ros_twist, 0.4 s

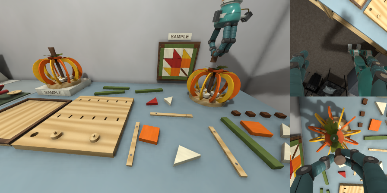R 462 -491 206, -2 1 -100, -93 37 2, 13, tips 0 -15 144, 12 13 146, -12 16 146. L 300 371 316, 0 0 -100, 0 -100 0, 126, tips 0 75 145, 12 -74 147, -12 -74 147. Base. Head -25 29. Camera 191 -39 237, 79 -37 -48, -43 -90 0

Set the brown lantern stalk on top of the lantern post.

right_twist: {linear: {x: 0.010, y: -0.026, z: -0.013}, angular: {x: -0.02, y: 0.00, z: 0.19}}
right_gripper: {position: 0.000}
right_thumb: {thumb_x: 0.000, thumb_y: -0.019, thumb_z: 0.012}
right_index: {index_x: 0.000, index_y: 0.014, index_z: 0.007}
right_middle: {middle_x: 0.000, middle_y: 0.015, middle_z: 0.008}
left_twist: {linear: {x: 0.000, y: 0.000, z: 0.000}, angular: {x: 0.00, y: 0.00, z: 0.00}}
left_gripper: {position: 0.126}
left_thumb: {thumb_x: 0.000, thumb_y: 0.000, thumb_z: 0.000}
left_index: {index_x: 0.000, index_y: 0.000, index_z: 0.000}
left_middle: {middle_x: 0.000, middle_y: 0.000, middle_z: 0.000}
cmd_vel: {linear: {x: 0.000, y: 0.000}, angular: {z: 0.000}}
head: {pan: 0.00, tilt: 0.00}
